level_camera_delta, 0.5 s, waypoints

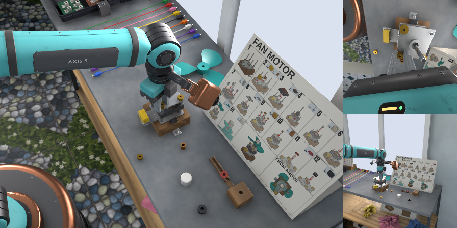R -27 797 608, 0 100 0, 65 0 76, 25. Camera 926, 0 81 58, 100 0 0

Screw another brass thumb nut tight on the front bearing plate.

R500500500501355500500
